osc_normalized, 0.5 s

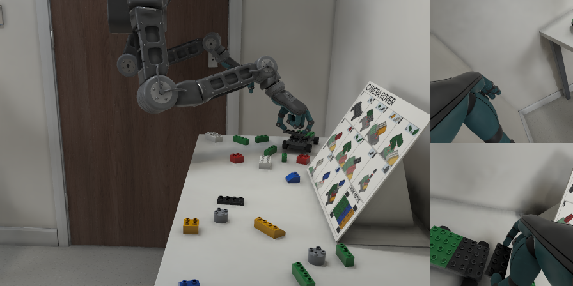R 497 -239 72, 7 13 -99, 80 -60 -2, 35, tips 15 13 113, 15 81 114, 6 44 66, -10 42 58. L 360 232 121, 1 0 -100, -100 0 -1, 96, tips 15 12 123, 21 -106 124, 4 -106 125, -13 -107 122. Base. Camera 158 -1616 449, 6 96 -29, 100 -6 1

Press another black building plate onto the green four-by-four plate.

[0.096, 0.126, -0.068, 0.014, -0.031, 0.195, 0.36, 0.000, 0.000, 0.000, 0.000, 0.000, 0.000, 0.000, 0.000, 0.000, 0.000, 0.000, 0.000, 0.000, 0.000, 0.000, 0.000, 0.000, 0.000, -1.00, 0.000, 0.000, 0.000, 0.000, 0.000, 0.000, 0.000, 0.000, 0.000, 0.000, 0.000, 0.000, 0.000, 0.000, 0.000]
